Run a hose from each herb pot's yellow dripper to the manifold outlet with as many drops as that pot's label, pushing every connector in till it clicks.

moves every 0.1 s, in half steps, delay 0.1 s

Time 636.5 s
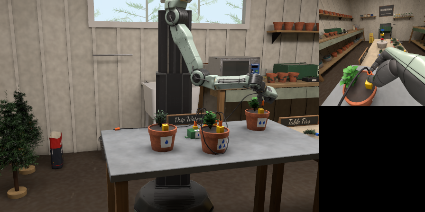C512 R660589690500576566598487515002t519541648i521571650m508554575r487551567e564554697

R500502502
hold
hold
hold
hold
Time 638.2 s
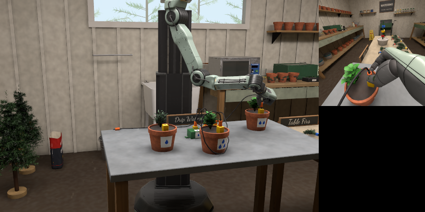C512 R660592692496577564599492515002t518541648i521571650m508554575r487551567e564554698

Rt504536484i507465483
Rt505540481i508462480
Rt506544478i509459476
R500500502
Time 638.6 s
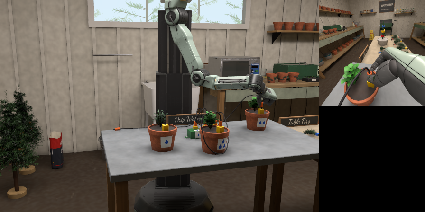C512 R660592692496577564599492515001t518541648i522570650m508554575r487551567e564554698

R500494502
R500488500i509459477
R500486500t507538483i507465482
Rt508531488i505471487m500501498r499501498
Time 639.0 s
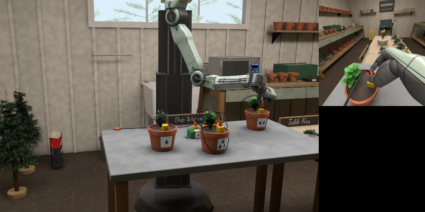C512 R660591692496577564599493515001t514541648i522570649m508554575r487551567e564554698

Rt508524491i504478491
Rt508521493i502481493m500501499r500501499
Rt508521493m500500501r500500501
hold
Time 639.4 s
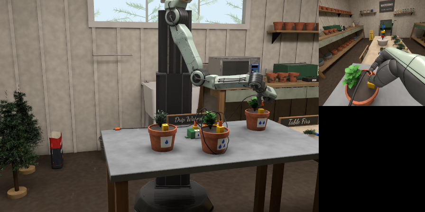C512 R660590692496577564599493515002t515541648i522570650m508555574r486552566e564554698

hold
hold
hold
hold
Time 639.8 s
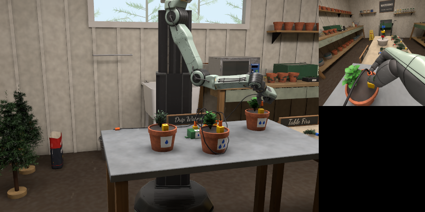C512 R660590692496577564599493515002t516541648i521571650m508555575r486552567e564554698

R502500498499502510500
R504498498501502518500
R504498500501500518500t507523492i504478491m500500501r500500501
R504500500499500514500t506521493i503480492
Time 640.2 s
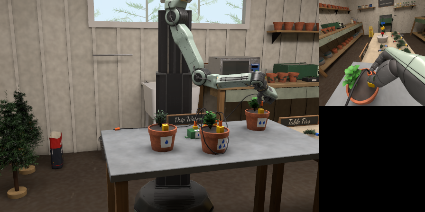C512 R660590692490576564599501514002t517541648i521571650m508555575r486552567e566553698

R502500500499500508500
hold
R498504500
R500506500
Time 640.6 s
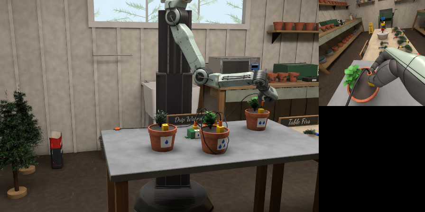C512 R660590692486575564599506514003t517540648i521570650m508554576r486552567e569551697

R500508500
R500508500
R500508500
R500508500
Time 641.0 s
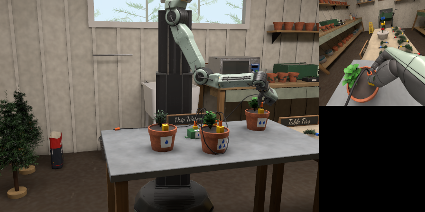C512 R660592692486575564599506514003t517540648i521570650m508554576r486552567e569551697

R500510500
R498512502
R498510502t504526490i504477490
Rt504531488i505472488
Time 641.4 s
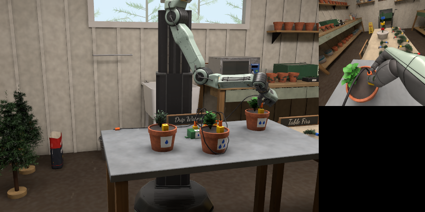C512 R660593692486575564599506514003t519540649i521570650m508554576r486552567e569551697

Rt505535485i506469485
Rt506539482i507465482
R500508502t506544478i507459477
R498520502
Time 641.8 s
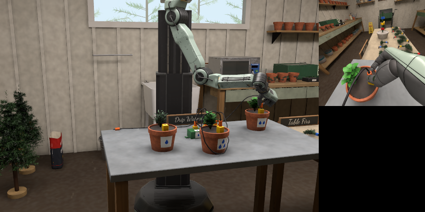C512 R660593692486575564599506514002t519541648i522570650m508555576r486552567e569551697

R498534504
R496546504
R494558506
R495552508
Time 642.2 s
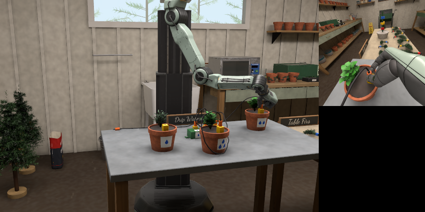C512 R660597691487575565599505514002t522541648i523570649m508555576r486552567e569551696

R497540508
R497520508
R499500508
R502492506
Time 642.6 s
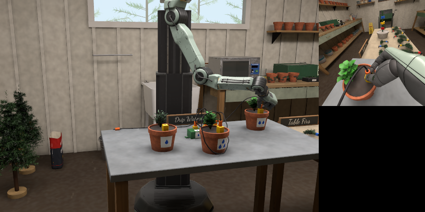C512 R660598691487575565599505514001t524542648i522569649m508555576r486552567e569551696

R500490504
R500490504
Rt505542479
Rt507531484i506469482
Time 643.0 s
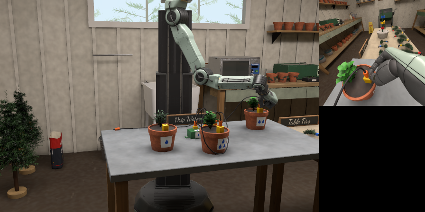C512 R660596692486575564599506514000t517552645i523562647m508555576r486552567e568552697

Rt507527487i505472485r500499500
Rt503494504i498509503m500498514r501496512
Rt503497504
Rt503497502i499504501
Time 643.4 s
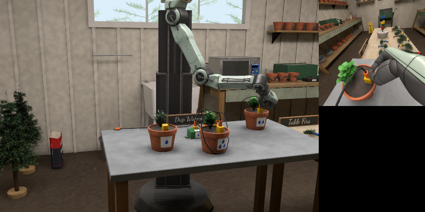C512 R661596691486575564599506514000t516551646i522565649m508552583r487549574e569551697

Rt504501500i500496499m499500502r500500502
R498502504t504502499i501493498m500500498r500501498
R500500500t504503499i501494498m500500497
R500498494t504504499i501494498m500500497r500500497
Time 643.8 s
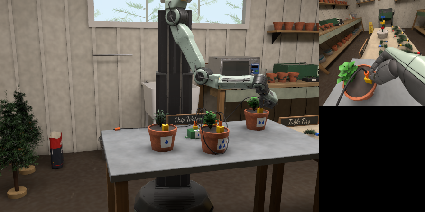C512 R660596691486575564599506514000t516551647i522566649m508552588r487549578e569551696

R501494488t504505498i501494498m500500497r500500498
R503488482t504503499i501495499m500500499
R504480476t503498500i500500499m500500501r500500501
R504476472t502493501i499505501m500500503r500500504
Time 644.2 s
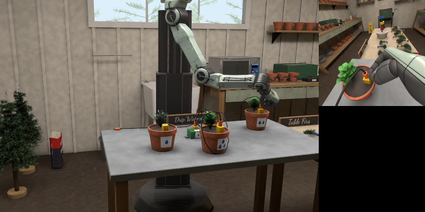C512 R661594688486575564599506514000t518550647i522565649m508552585r487549575e570550695

R506472468t501487502i498511502m500500504
R506474472t501492502i499506502r500500503
R503480480t500492501i499506501
R503486488t500493500i499506500
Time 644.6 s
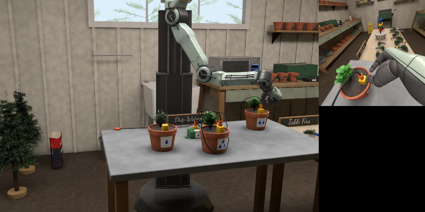C512 R662588682486575564599506514004t519540649i521573650m508552589r487549580e573547690

Rt500490500i499510500
R500498498t500489500i499511500
Rt500490500i499510500
hold
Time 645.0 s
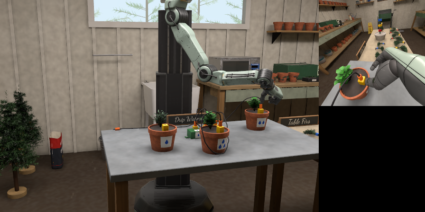C512 R663587681486575564599506514020t519528649i520584650m508552589r487549580e574546689

hold
hold
R500502506500496498500t500503500i500498500
R499506514500492498500t501508499i501493499m500500499r500500499
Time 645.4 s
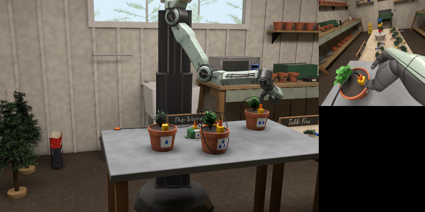C512 R663587681486575564599506515027t519524649i520588650m508552589r487549580e574546689

R496514524498486498500t500502500i500497500m499500500r500499500
R496518532498482496500t500501500i500498500
R495520538500482496500t500507499i501492499m500500499r500500499
R493518536500482496500t499500500i500498500m500500501r500501500
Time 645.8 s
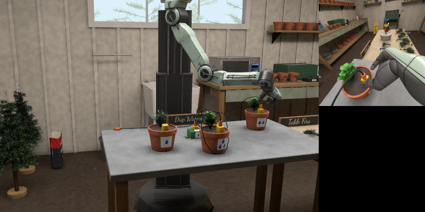C512 R662590687481576562597504525021t520528649i520584650m507552589r487548580e575546690

R492516527498488498500t500499500i500499500
R494514522500494498500t500505499i500494499m500500499r500500499
R495510514t500500501i500499500m500501500r500499500
R495506508500500500500t500501500i500498500
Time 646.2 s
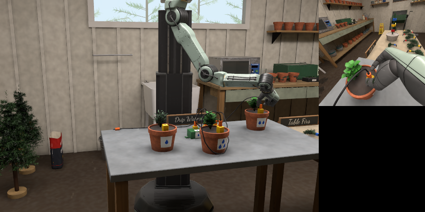C512 R660594692477577560594502533013t520532648i521578650m508552589r487549579e575547693

Rt501508498i501492498m500500499r500500499
Rt500501500i499501500m500500501r500500501
Rr500500501
Ri499504501
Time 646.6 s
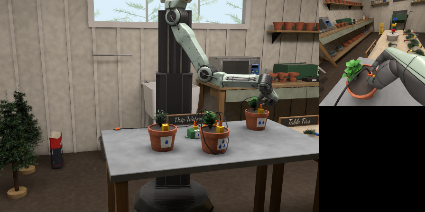C512 R660594693478577560594502533009t520535648i521576649m508553589r487548579e575547693

Rt500499501i500501501
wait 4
Rt500503499i500497499
R498500502t501508498i501491498m500500498r500500498
Rt500504500i500496500m500499500r500501500
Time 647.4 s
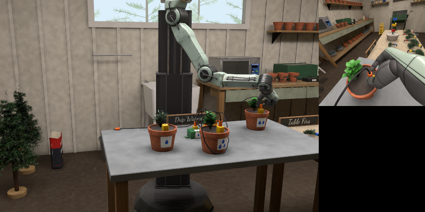C512 R660594693478577560594502533011t520535649i521577650m508553590r487548580e575547693

Rt499503500i500497500
Rt499501501i499503501m500500501r500500501
Rt500503500
Rt500504500i500502500
Rt500502499i500497499
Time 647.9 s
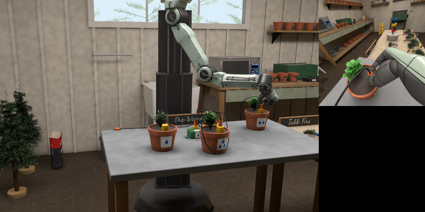C512 R660594693477577560594502533005t519539649i521576651m508552590r487548580e574547694

Rt501512496i502485496m500500498r500500498
Rt502523492i504476492m500499496r500500496
Rt503529488i505471488
Rm500500496r500500496
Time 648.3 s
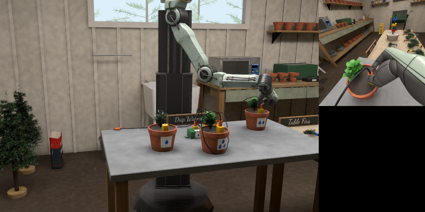C512 R660594693478577560594502533001t520542648i522572650m508552587r487548577e574548694

Rm500500496r500500497
Rt503526490i495472487m500500496r500500497
Rt504525490i493471486m500500496r500500497
Rt508523491i494471486m500500496r500501497
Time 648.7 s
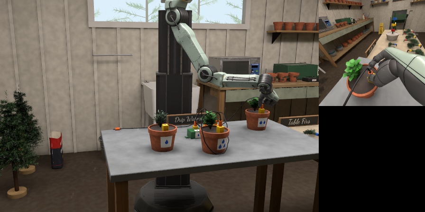C512 R660594693477577560595502533000t516546646i531572650m508552582r487548573e574547694

Rt511523491m500500496r500501497
Rt511520493i499472488
Rt505509497i501489496m500500501r500499500
Rt500502499i503500500r500499502
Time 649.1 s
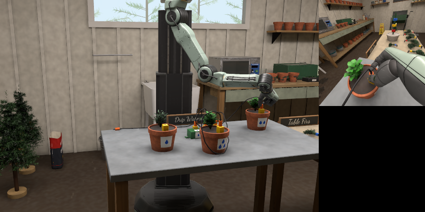C512 R660594694478577560594502533000t514544647i524572650m508552578r487549570e575547694

Rt500501499i503501500m500500502
Rm500500501
Rt500500499i501500500
Rt500498500i501501500
Rt501492501i499504500m500500502r500500502
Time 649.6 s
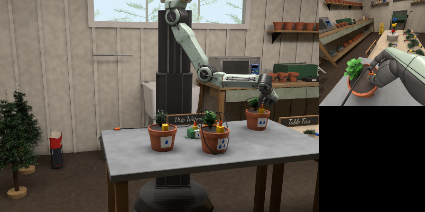C512 R660594693478577560594502533001t515544646i528576651m508552580r487548572e574547693

Rt503491502i497505500m500500505r500500504
Ri495504500m500500507r500500506
Rt503496501i494501499m500500506
Ri496499500m500501504r500500503
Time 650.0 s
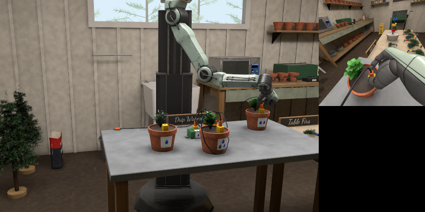C512 R660594693478577560594502533011t517536648i525580651m508552585r487548576e574548694

Rr500500502
Ri499499500
Rt501499501m500500501
Ri499499500
R504492500496500500500t501500500
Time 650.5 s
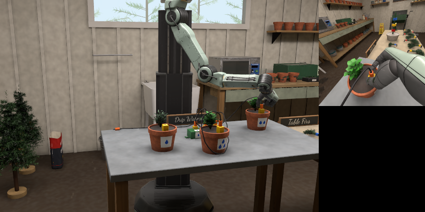C512 R660594693478577560594502533013t519534648i521580650m508553589r487548579e574547694

R508484503492498497500
R506482504485496491500
R502484506477494486500
R499486508471494486500
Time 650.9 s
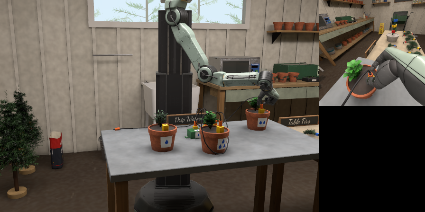C512 R661592693479581555594501534012t519534648i520579651m508552589r487548580e574548695

R497486508467494483500
R495490508467492483500
R495494508469492484500
R498496506469492484500
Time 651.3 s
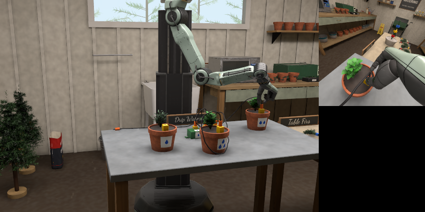C512 R661590694488594533592498539012t520534648i520579651m508552589r487548580e569553702

R498498506471494486500
R498500506479496490500
R498500504486496493500
R500500502
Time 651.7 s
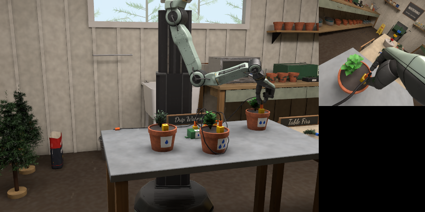C512 R661589694497599512590497543012t520534648i520579651m508552589r487548580e563556707

hold
R500500500500500500500
hold
hold
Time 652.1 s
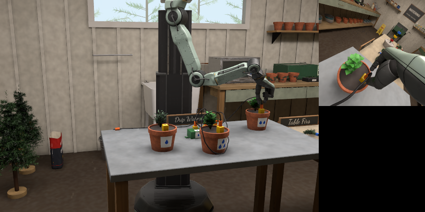C512 R661589694499600510590497544012t520534648i520579651m508552589r487548580e563557708

R500502500i501497499
R502504498t500504500i501493499
R502504498i501494500
R500504500t500504500
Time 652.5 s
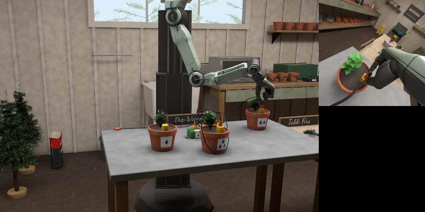C512 R661590694499600510590497544008t520536648i521575650m508552589r487548580e563557708

Rt500503500i500496500
R500502500t500503500i500495500
R500504500t500504500i501495500
R500508500t500504500i501495500
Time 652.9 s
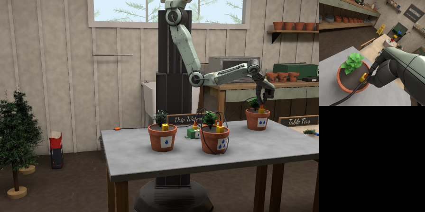C512 R661591694499600510590497544002t520540648i521570650m508552589r487548580e563557708

R500508500t500504500i501494500
R498508500t499500500i500498500
Rt500507498i501492497m500500499r500500499
R498510500t500508498i501491497m500500497r500500497
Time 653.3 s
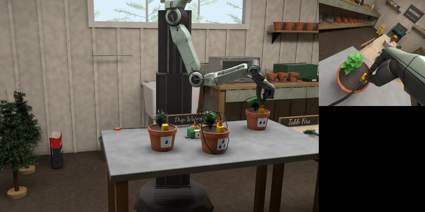C512 R661591694499600510590497544000t520541649i522567651m508552589r487548580e562557708

Rm500500496
Rm500500496r500500497
Rm500500497r500501497
R498512500
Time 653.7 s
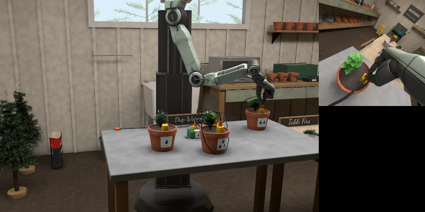C512 R661591694499600510590496544000t519542649i522566651m508553585r487548576e562557708

R498516500
R498520498
R496522498
hold
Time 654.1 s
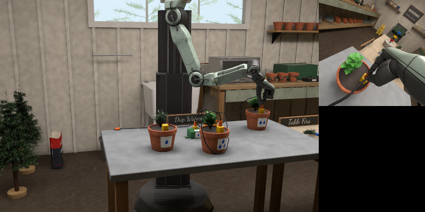C512 R661591694500600510590496544000t520542649i522566651m508553584r487549574e562557708

hold
hold
hold
R496526494
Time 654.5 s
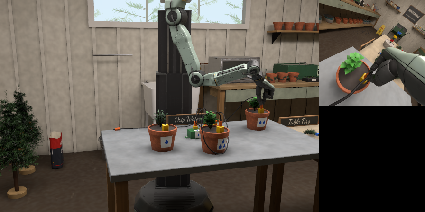C512 R661591695500599510590496544000t520543649i522566651m508553584r487549574e562557708

R497530492
hold
R499532492
hold
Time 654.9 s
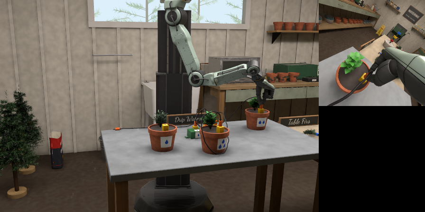C512 R661591695500599510590496544000t520543649i522566651m508553584r487549574e562557708

hold
R496532494
hold
hold
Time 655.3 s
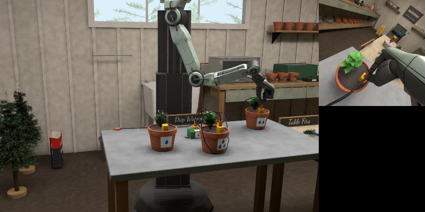C512 R661591694500599510590496544000t520542649i522566651m508553584r487549574e563557708

R496524496
R496516498
R498508498
R500502496498500502500
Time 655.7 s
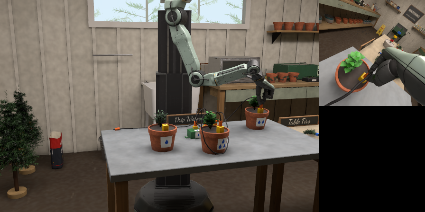C512 R661591695499599510590496544000t520542649i522566651m508553584r487549574e562557708

R500500496
hold
Rt500507498i501493498m500500499r500500499
Rt501506498i501494498m500500498
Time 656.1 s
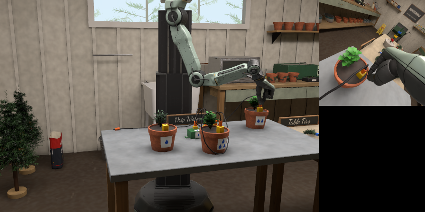C512 R661591694498600509590497544000t520546648i523561649m508553584r487549574e562557708

Rt500507498i501493498m500500498r500501498
Rt501508498i502492497m500500497r500501498
Rt501509497i502491496r500501498
Rt501510497i502490496m500501497r500500498
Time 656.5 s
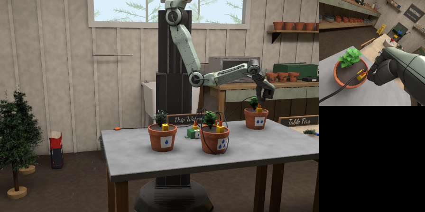C512 R661591694498600509590497544000t520546648i523560650m508553581r487550572e562557708

Ri501491497m500501497r499501497
Rt500502499i500498499m500500497
R502492496500502498500t500501500i500500499m500499500r500500499
R509480491498502496500t499500500i500503500m500499506r500498505
